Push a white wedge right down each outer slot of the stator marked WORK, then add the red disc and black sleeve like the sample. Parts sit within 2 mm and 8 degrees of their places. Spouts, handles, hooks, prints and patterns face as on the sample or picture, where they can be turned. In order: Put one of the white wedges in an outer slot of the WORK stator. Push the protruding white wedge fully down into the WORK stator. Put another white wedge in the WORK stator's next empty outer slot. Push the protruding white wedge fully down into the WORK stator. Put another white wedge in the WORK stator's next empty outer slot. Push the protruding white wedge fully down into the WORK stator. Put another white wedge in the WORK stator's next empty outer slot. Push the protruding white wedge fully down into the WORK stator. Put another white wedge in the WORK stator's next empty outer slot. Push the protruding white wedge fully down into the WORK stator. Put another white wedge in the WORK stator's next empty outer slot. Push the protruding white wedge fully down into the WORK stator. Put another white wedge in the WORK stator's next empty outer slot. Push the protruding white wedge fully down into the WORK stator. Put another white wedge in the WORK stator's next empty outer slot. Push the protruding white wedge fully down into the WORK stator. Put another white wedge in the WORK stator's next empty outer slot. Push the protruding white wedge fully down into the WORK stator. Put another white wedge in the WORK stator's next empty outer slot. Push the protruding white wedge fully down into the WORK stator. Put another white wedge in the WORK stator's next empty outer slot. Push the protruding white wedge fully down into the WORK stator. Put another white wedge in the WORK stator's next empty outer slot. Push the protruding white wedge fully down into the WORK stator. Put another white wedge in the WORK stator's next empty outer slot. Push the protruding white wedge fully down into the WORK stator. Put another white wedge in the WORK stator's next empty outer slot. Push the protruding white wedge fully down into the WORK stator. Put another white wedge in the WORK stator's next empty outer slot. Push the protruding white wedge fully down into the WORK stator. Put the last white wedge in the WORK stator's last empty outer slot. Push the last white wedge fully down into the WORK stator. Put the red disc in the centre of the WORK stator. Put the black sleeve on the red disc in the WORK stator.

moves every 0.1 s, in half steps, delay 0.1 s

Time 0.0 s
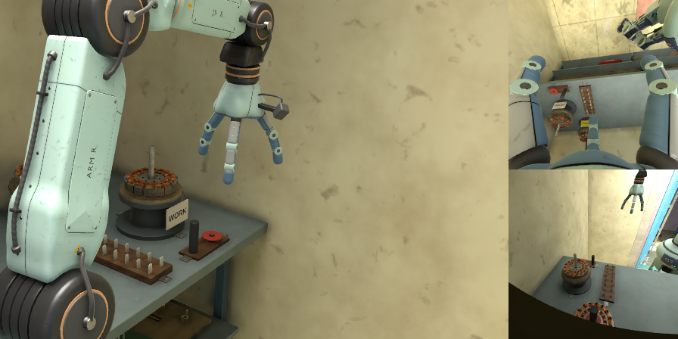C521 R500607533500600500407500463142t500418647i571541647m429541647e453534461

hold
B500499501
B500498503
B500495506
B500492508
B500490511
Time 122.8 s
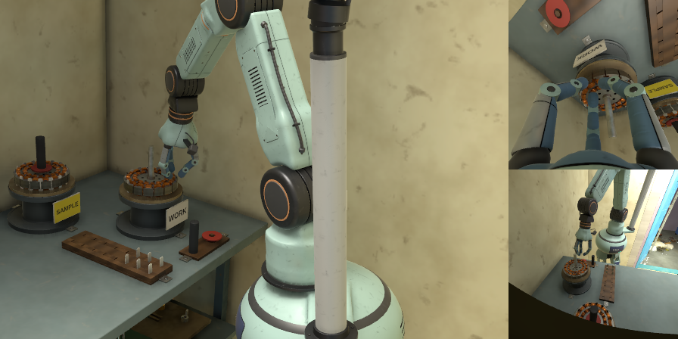C521 R460656635492598518401491505019t500482647i515508646m485509647e500539567

R473518437493538499500
R477526440493536499500
R478532444491536500500
R477538447491538500500
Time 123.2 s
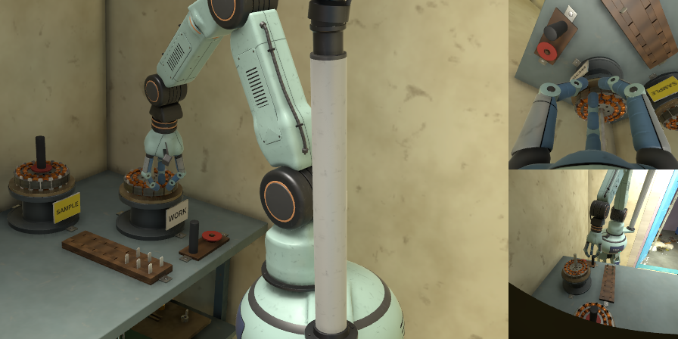C521 R454660619498599514407493536019t500482647i515509646m485509647e496539563

R479542450491538500500
R482546451492536502500
R482548451492536502500
R482546456492536502500
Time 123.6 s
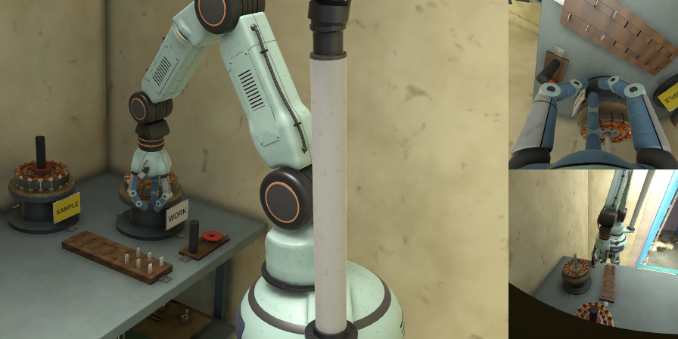C521 R450668609501600508419496559019t500482647i515509646m485509647e491542564

R483550459492538502500
R486554465495536503500
R491560476495536503500
R496560486494532505500
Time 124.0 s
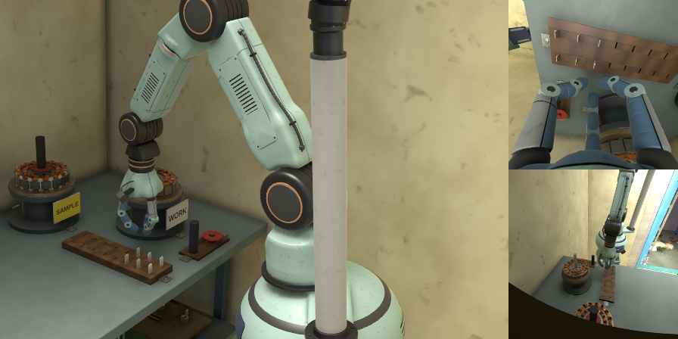C521 R447679600502600503438499579019t500482647i515509646m485509647e484546566

R498550496495518504500
R500536500498506501500
R500518500
hold
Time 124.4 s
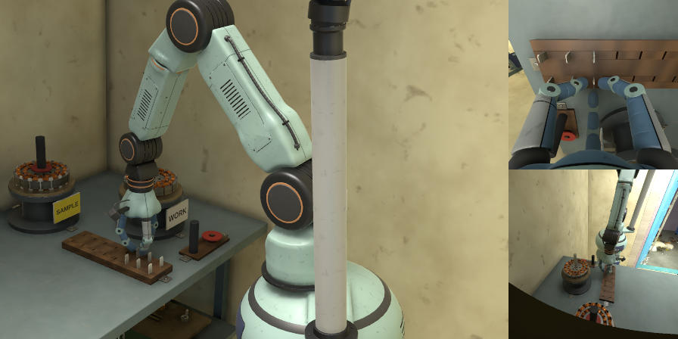C521 R446690599500600500451500587019t500482647i515509646m485509647e478552571

hold
Rt500506500i496498500m504498500
Ri494497499
Rt500507500i494497499m505497500
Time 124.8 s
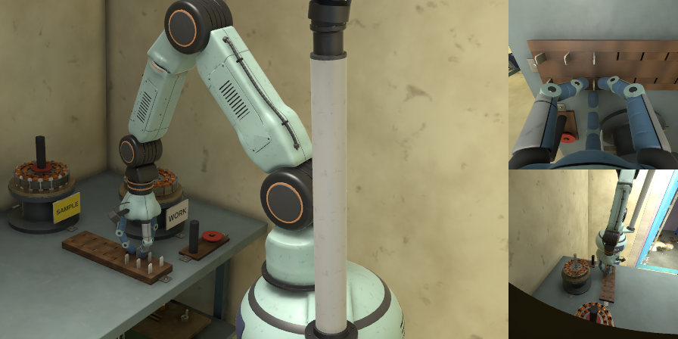C521 R446691599500600500451500587013t500486647i513507647m487508647e477553571

Rt500508499i493496498
Ri493496498
Ri493496497
Rt500504498i493495496
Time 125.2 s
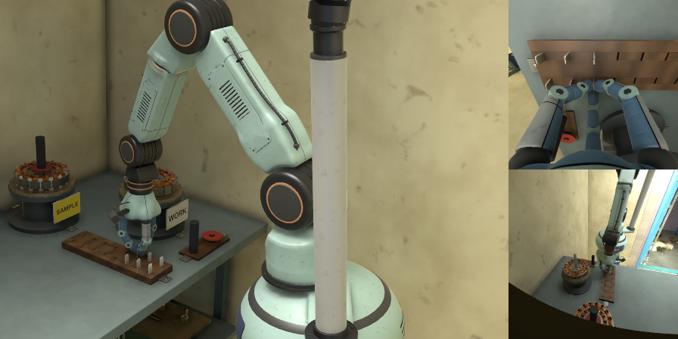C521 R446691599500600500451500587003t500492647i507505646m490506647e478553571

Rt500506497i492493495
Rt500507495
Rt500508495i493492494
Rt500508495i493491495
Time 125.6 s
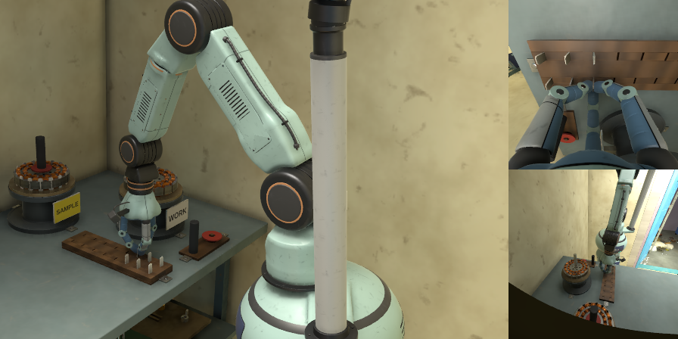C521 R446691599500600500451500587002t500493646i506505645m490506647e478553571

Rt500509495i494490494
R500498500
R500482500
R500462500
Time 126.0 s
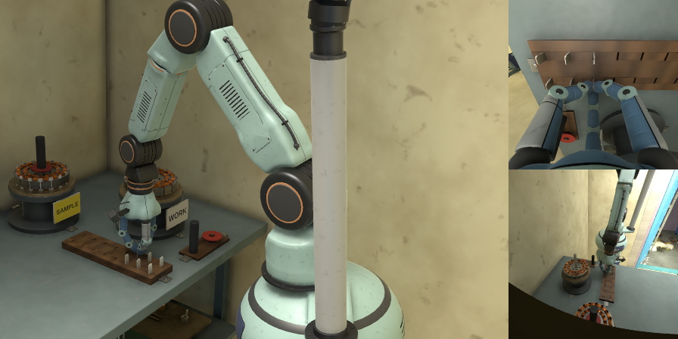C521 R446690599500600500451500587001t500493646i506504645m490506647e478553571

R502438504500494500500
R503418512500488500500
R510416531500484500500
R518422549500484500500
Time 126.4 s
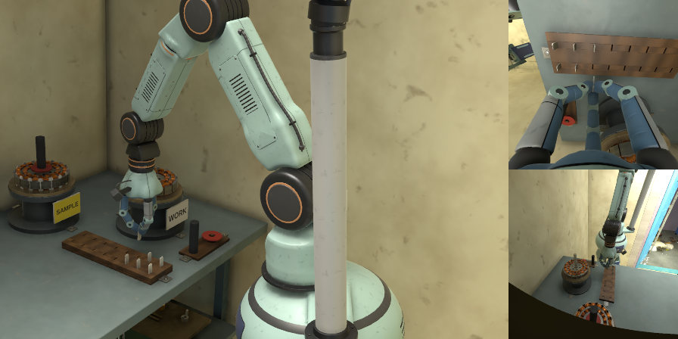C521 R447674602500600500444500583001t500493646i506504645m490506647e488544565

R521430565500482500500
R526440574500482500500
R529446581499484498500
R530454588501484497500
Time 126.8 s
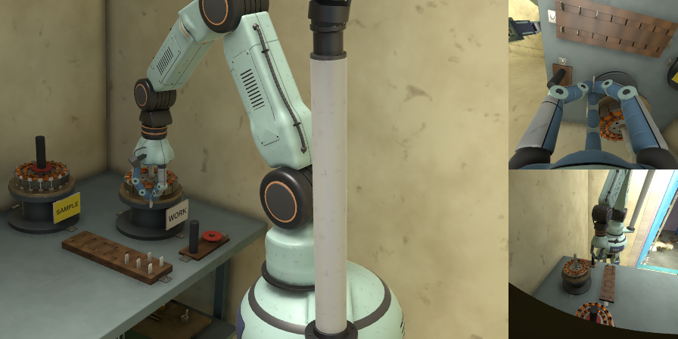C521 R452661615499600500435500576001t500493646i506504645m490506647e494541566

R531468589502484499500
R531480589500484500500
R527492591500484500500
R518502586502484499500
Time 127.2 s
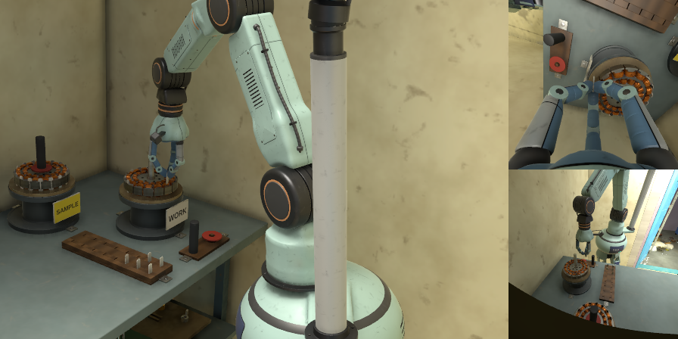C521 R459654635500600499426500568001t500493646i506504645m490506647e497542573

R505508564502488499500
R497508541
R496504520502498499500
hold
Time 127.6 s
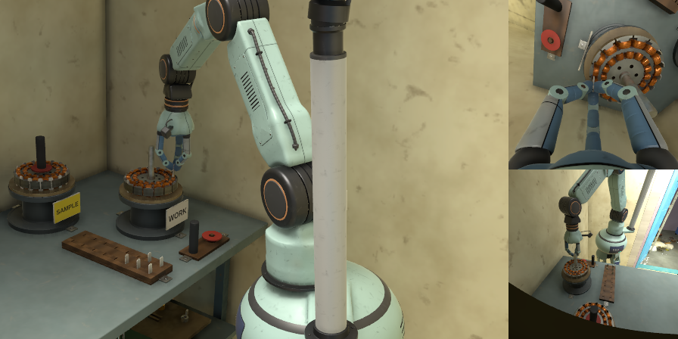C521 R460656647500600499422501562001t500493646i506504645m490506647e495548582

hold
hold
R502500499506500499500
R504502498510500498500
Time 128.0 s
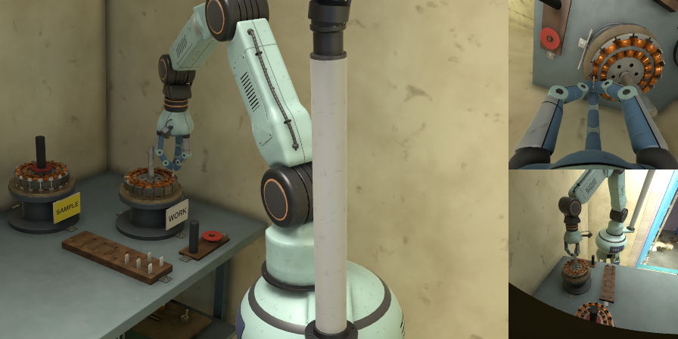C521 R460656647501600502422499562001t500493646i506504645m490506647e495548582

R507504497509498496500
R507506497507500497500
R502510499504500498500
R497512499
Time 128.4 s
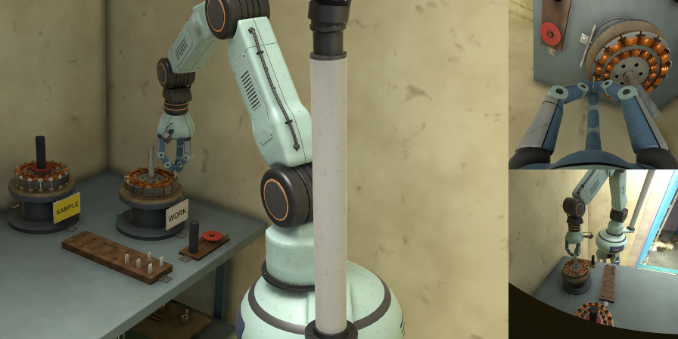C521 R461657647503600507421498562001t500493646i506504645m490506647e495546580

R496512502
R498512501
R500514500
R502514499
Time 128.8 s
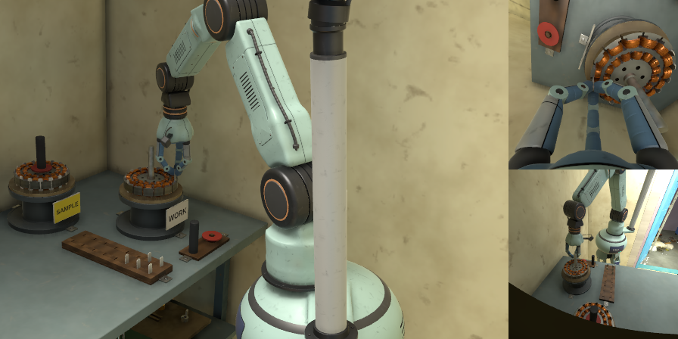C521 R461659647503600507421498562001t500493646i506504645m490506647e494547581

R502516499
R500518500
Rt500501501i496496498
R500506500i495494498
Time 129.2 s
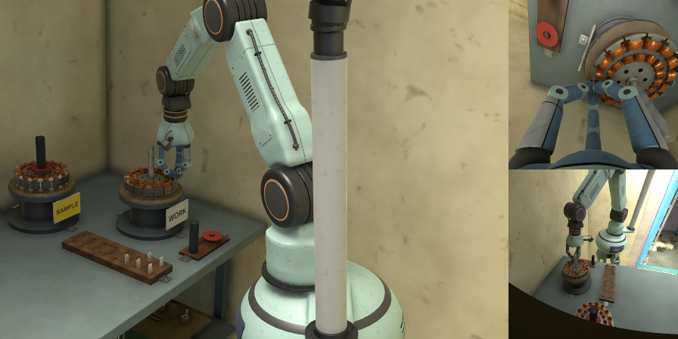C521 R461661647503600507421498561001t500494645i505505644m490506647e494548582

Ri496493498
Rt500503500i497491498
Rt500505498i496490496
Rt500506497i495489495
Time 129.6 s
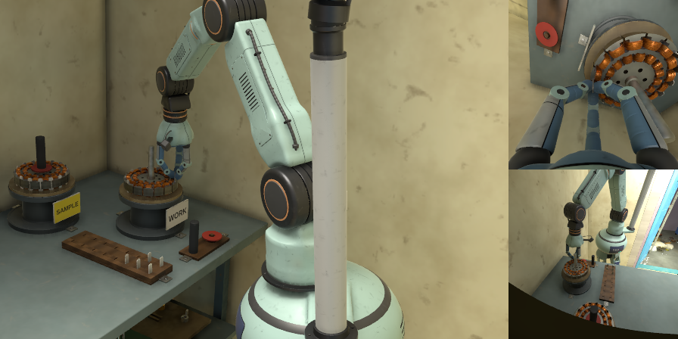C521 R461661647503600507421498561002t500492648i505504645m490506647e494548582

Rt500505497i495493496
R500504500500498500500t500502499i499497499
R502500499502494499500t500499500i501501500m499501500
R502492499505482502500t500497500i503502500m497502500
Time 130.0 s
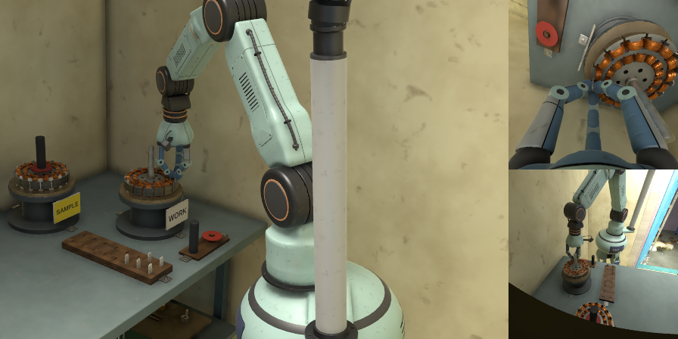C521 R461661647503600507420498560002t500491647i505504645m490506647e494548582

R503484497508470503500t500495500i505502500m495503500
R504478494511464504500t500490499i510504501m495503500
R507478490512464503500t500493499i509504501m497502500
R508482488512466503500i505502501
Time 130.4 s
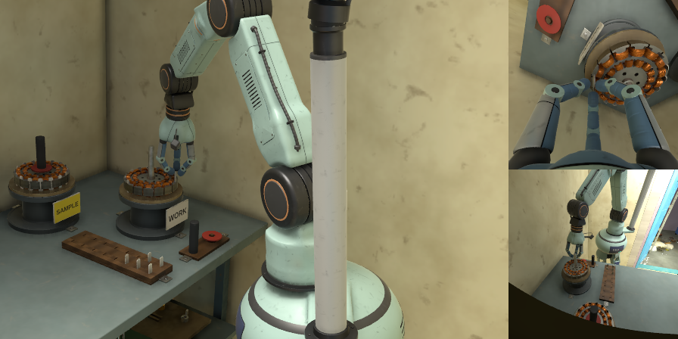C521 R462657646498599515408492538017t500483647i514508646m485508647e497544576

R508488485511464504500
R508494483511464504500
R507500486510466502500
R505502491510468502500
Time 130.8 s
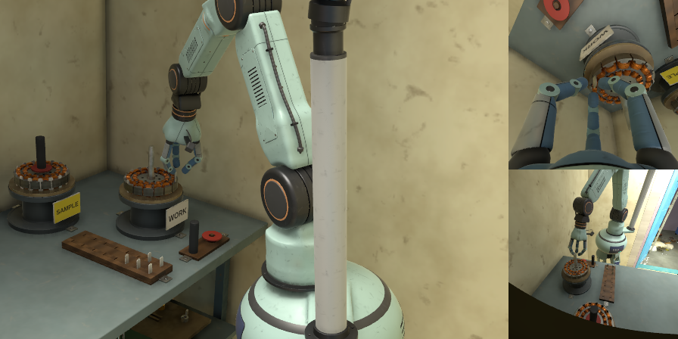C521 R463656643490597522401487511019t500482646i515509646m485509647e501540571

R503504497508474503500t500501500
R502508499
R502512499500496500500
R500516500
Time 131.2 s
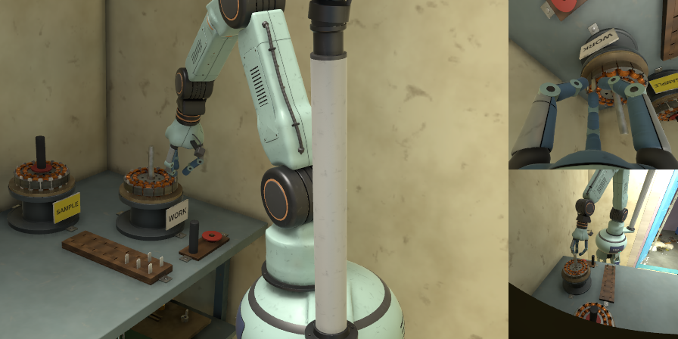C521 R463657642486596524401486499019t500483646i515509646m485509647e502539570

R500516500
R501520497500500500500
R501526497
R500528500
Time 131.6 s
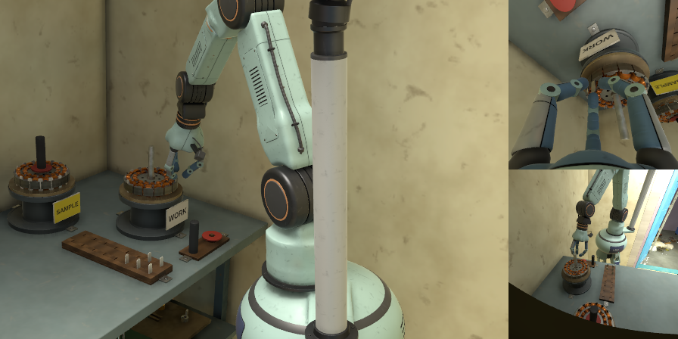C521 R463659642485596525401485498018t500483646i515509646m485508645e501540571

R500530500m499500502
R502530499
R501530497m499501503
R499530498
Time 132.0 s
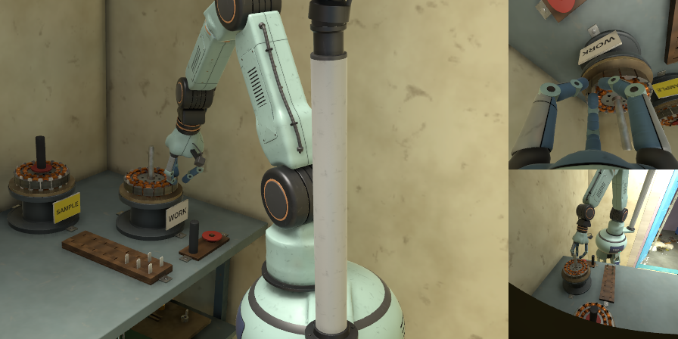C521 R463662642485596525401485498019t500483646i515509646m484509646e500541573

R500528500
Rm500501503
R501526497
Ri500500501m500500504
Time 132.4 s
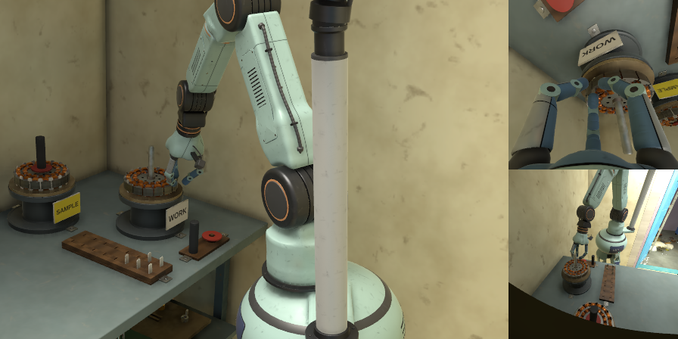C521 R463663643485595526401485498019t500483646i515509646m484509645e500541573

hold
R499522498494502496500
R499504498493508494500
R500484496490516493500
R496470486491522495500m500500502
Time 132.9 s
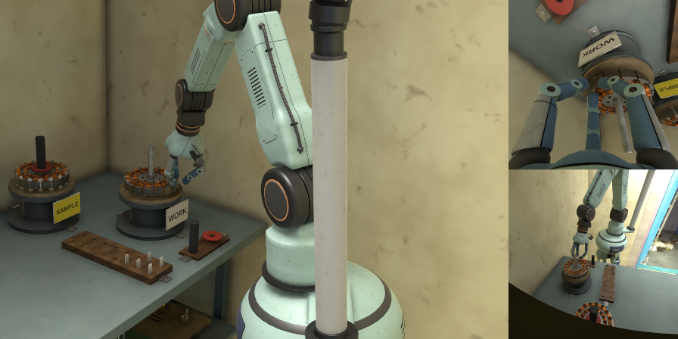C521 R463662642488596524401486504019t500483646i515509647m484509649e500541572

R489464472492524497500m501500499
R477478447492528497500m501500498
R466494427491532495500
R463506420490534498500
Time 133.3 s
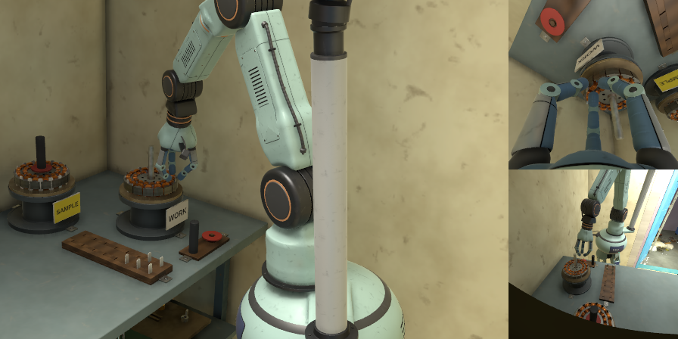C521 R460657633494598521403489523018t500483646i515509647m485509648e500539567

R463516420490536498500
R466526423490534498500
R467536425489534501500
R469542428489536501500
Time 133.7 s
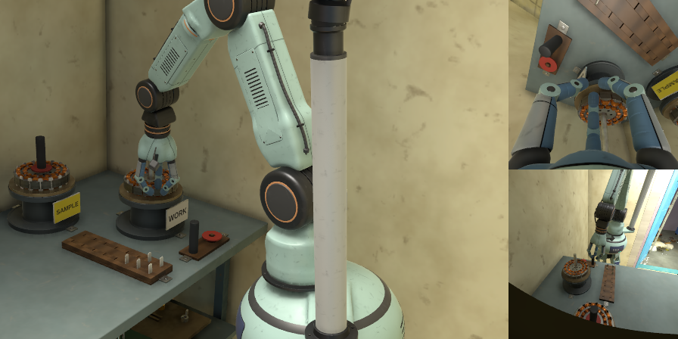C521 R452661616500599515412493547019t500483646i515509647m485509647e496539562

R470548430489536501500
R471550432490534502500
R472550434491534504500
R473554437491536504500
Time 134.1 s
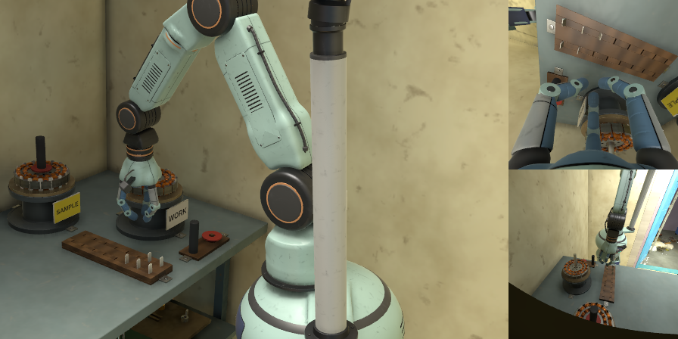C521 R445673599502600507430496572019t500483646i515509647m485509647e487543562

R476558443491536504500
R482564462491530504500
R492564482493526503500
R497554495495516503500
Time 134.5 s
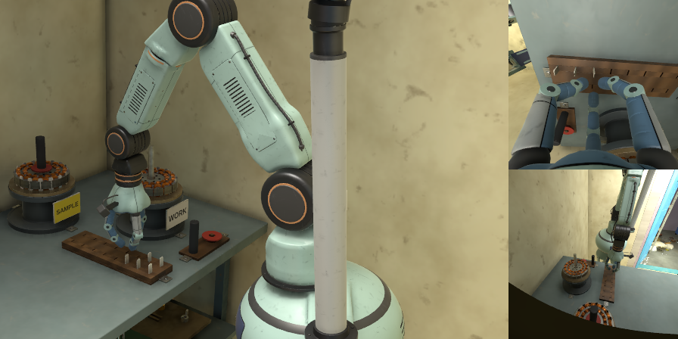C521 R441685590501600502448499585019t500483646i515509647m485509647e480548563

R500534500
R502518499
hold
R500500500
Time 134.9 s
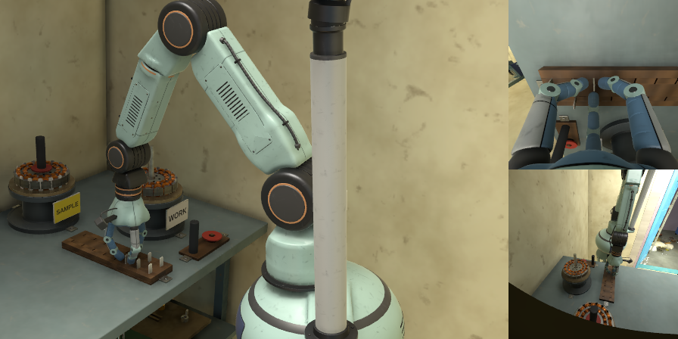C521 R441691590500600500452500587019t500483646i515509647m485509647e475553566

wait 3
Rt500505501i494496498m505497499
hold
Rt500506500i494496498
Rt500508498i494497498
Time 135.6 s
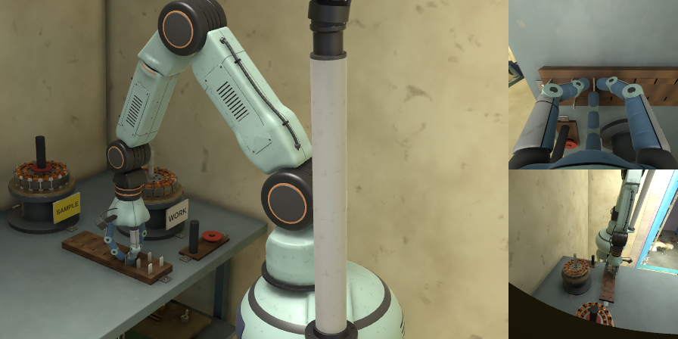C521 R441691590500600500451500587011t500486647i511506646m488507647e475553566

Ri494497498
Rt500504499i494497498
Rt500505499i494496498
Rt500506498i494495497
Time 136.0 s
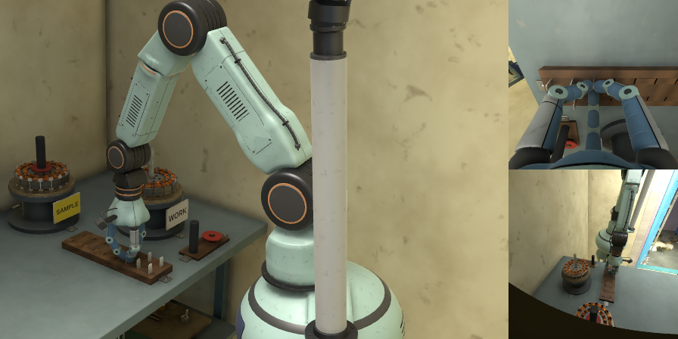C521 R441691590500600500451500587003t500492646i507505645m490506646e475553566

Rt500508497i494494496
Rt500508496i493492494
Rt500509496i494491495
Rt500508495i494490494
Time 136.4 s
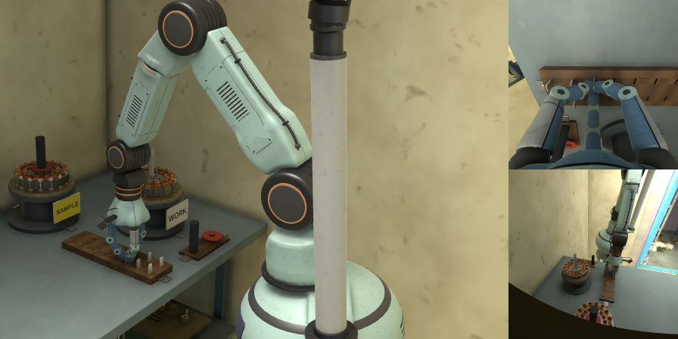C521 R441691590500600500451500587002t500493647i506505645m490506646e475553566

R500498500
R500482500
R501460502
R503434505
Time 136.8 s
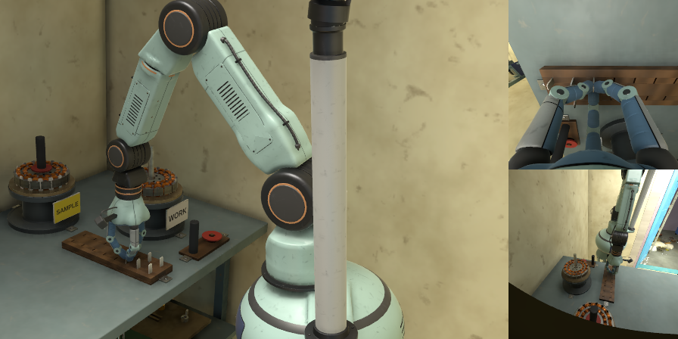C521 R441690590500600500451500587001t500493646i506505645m490506646e476552566

R503416512
R509414533
R518420558
R523434573
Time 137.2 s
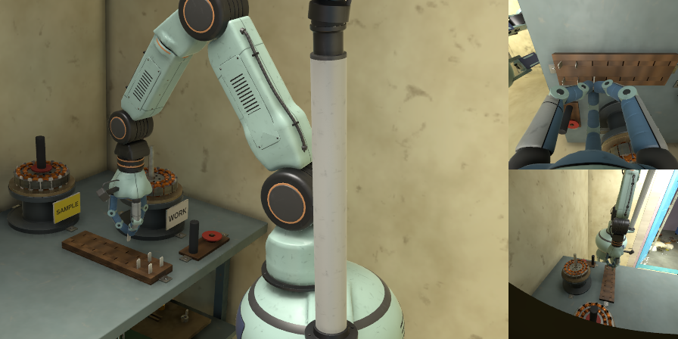C521 R442673593500600500451500587001t500493646i506505645m490506646e486543561

R527442582
R527448587
R528454589
R530468594
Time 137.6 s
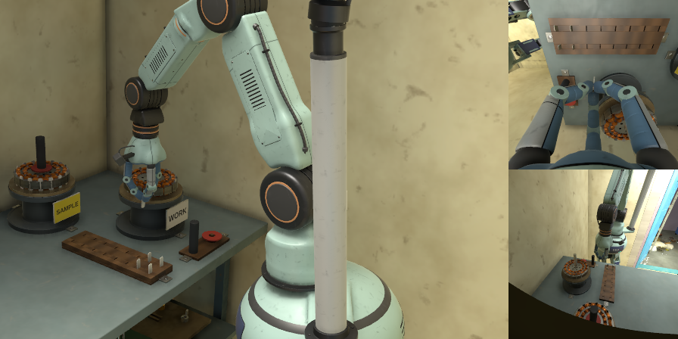C521 R448659610500600500451500587001t500493646i506505645m490506646e494540564

R531482596
R530494594
R528502589
R521506565
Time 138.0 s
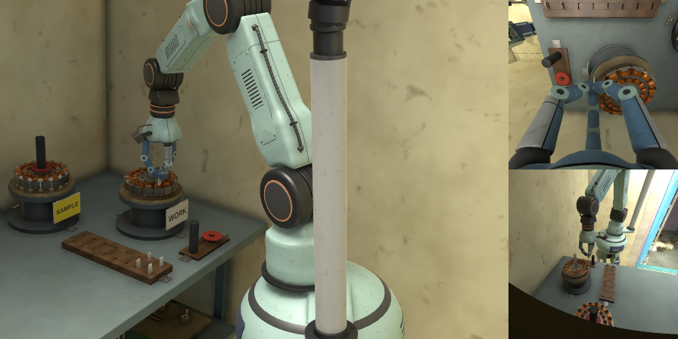C521 R455654631500600499451501587001t500493646i506505645m490506646e495543573

R515506542
R507504519
hold
R500500500
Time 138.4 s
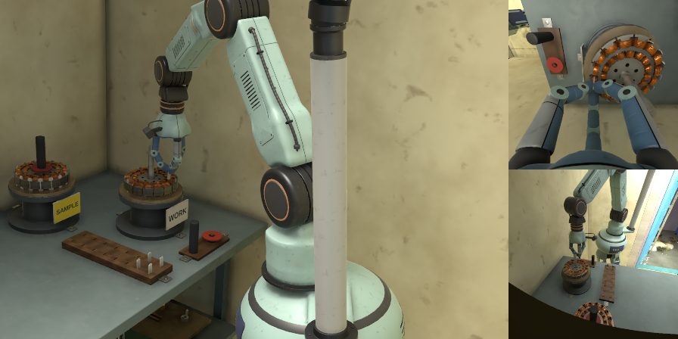C521 R458656642500600500451501587001t500493646i506505645m490506646e495546579

hold
hold
R502500499501500497500
R503502497502500495500
R505504496502500495500
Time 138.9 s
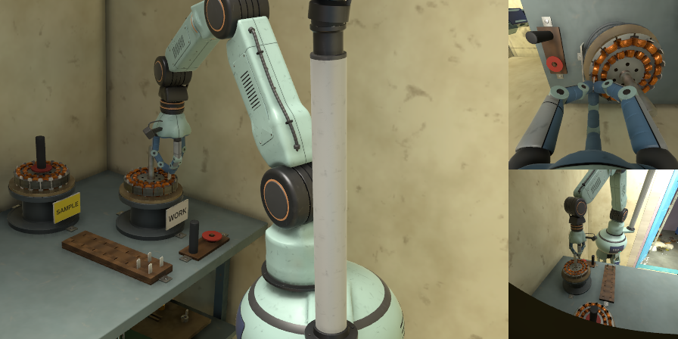C521 R458656642501600500451500587001t500493646i506505645m490506646e495546579

R505506496500502496500
R502510499
R498512501
R498512501
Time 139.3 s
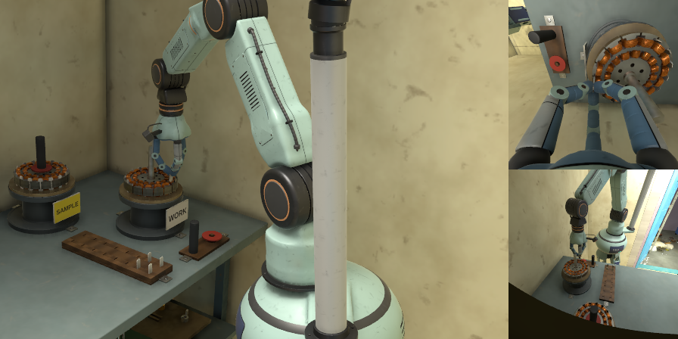C521 R459657641504600501452502588001t500493646i506505645m490506646e494547579

R500512500
R500512500
R500516500
R500518500
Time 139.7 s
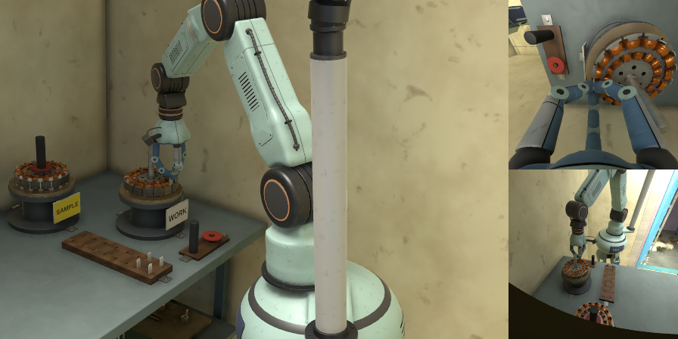C521 R459660641504600501452502588001t500493646i506504645m490506646e493548580

R500518500
R500512500t500501500i494495498
R500506500i495494498
Ri496493498
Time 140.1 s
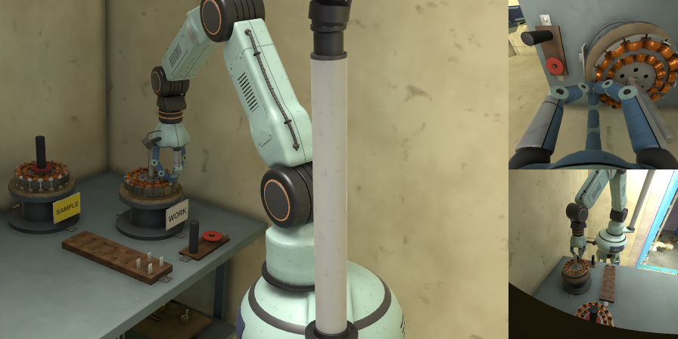C521 R459661641504600501452501588001t500493646i506505644m490506646e493548581

Rt500503499i495491496
Rt500505498i495490495
Rt500506497i495489494
R500504500t500502499i497497498
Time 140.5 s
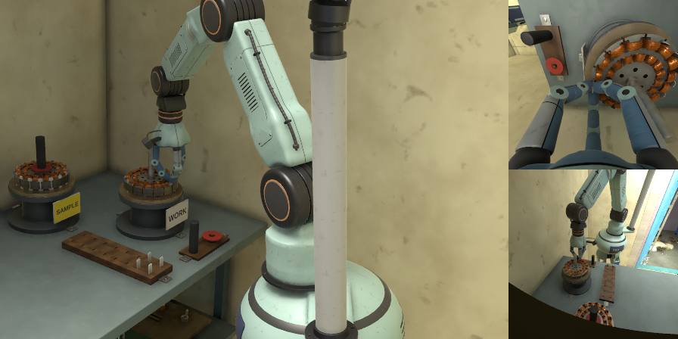C521 R459661641504600501452501588002t500492647i505504645m490506646e493548581

R500502500502498499500t500501500i499499500
R502500499504492500500t500499500i501501500m499501500
R501492497506482499500t500497500i503502500m497502500
R500484496511470499500t500495500i504502500m495503500
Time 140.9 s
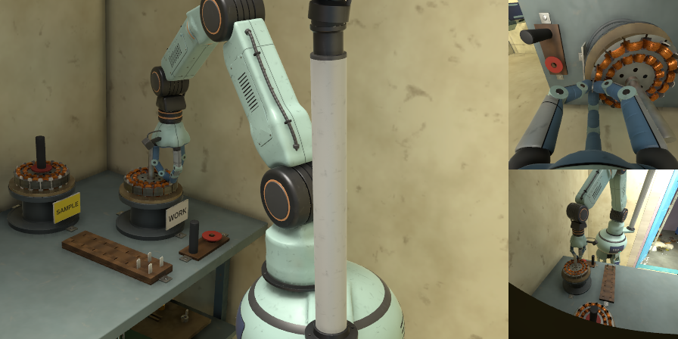C521 R459661641504600502450500586003t500491647i506504645m490506646e493548580

R499478494515464500500t500492499i508503500
R501478488514464498500i507503501m497501500
R501484484513464499500t500496500
R501488482513464499500
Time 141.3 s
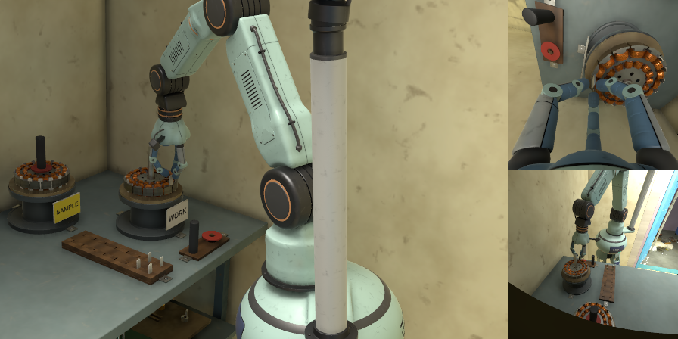C521 R459657640503599513430493571016t500484646i512507645m486509646e495543574

R503494483514466498500i501500501
R501500484514466498500i501500501
R501502488511468499500
R502504495509474500500
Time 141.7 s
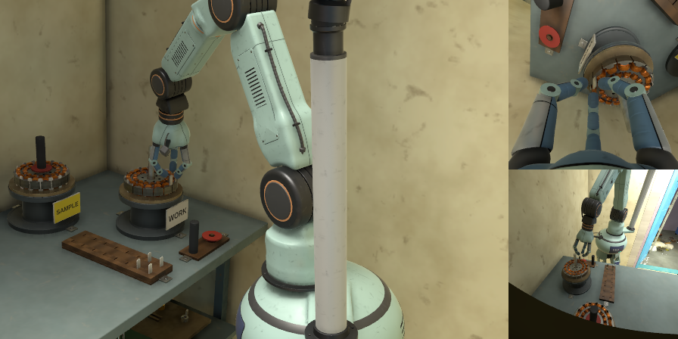C521 R459656636500597523414488549019t500482647i515509646m485509646e498540567

R501508497506484499500
R499512498
R500514500
R501516502
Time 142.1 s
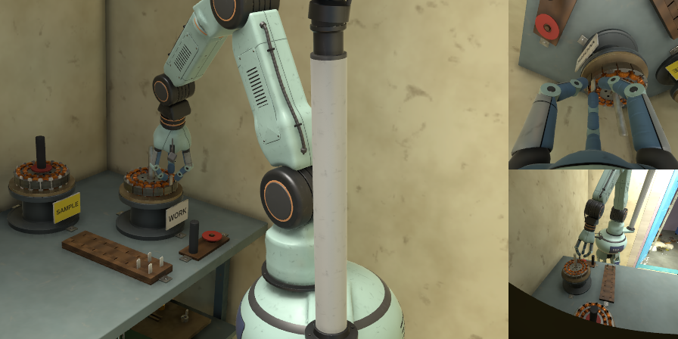C521 R459657635497596528408486537019t500482647i515509647m485509646e498539566

R502518499
R502524499m499501502
R500528500
R500532500m498500503
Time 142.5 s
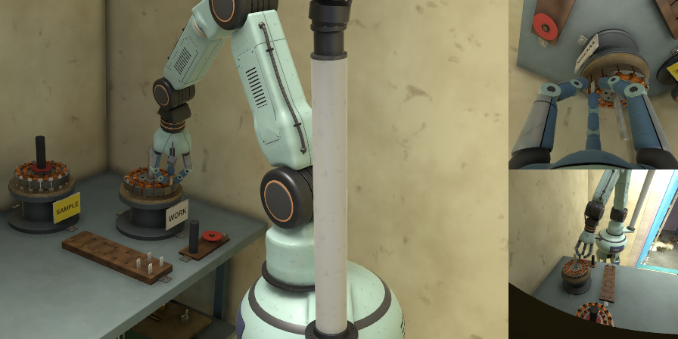C521 R459659636496596529408486537019t500482647i515509647m486509644e497540567

R502530499
R502528499m498500504
R502528499
R500528500
